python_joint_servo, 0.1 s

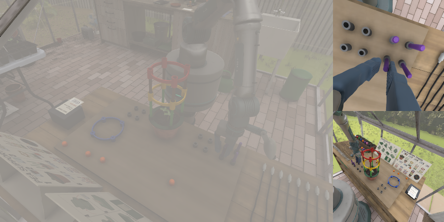R joints -54 47 105 0 28 41, 344 437 886, 0 0 -100, -22 97 0, 20. Torso joints 276. Base. Camera 885 570 1533, -57 -49 -66, -68 73 4
arm.servo_j([-0.949, 0.825, 1.830, 0.001, 0.485, 0.721])
arm.gripper.move(0.020)
torso.move(0.276)
base.move(0.000, 0.000, 0.000)

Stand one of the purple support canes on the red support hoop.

arm.servo_j([-0.947, 0.827, 1.828, 0.002, 0.487, 0.719])
arm.gripper.move(0.000)
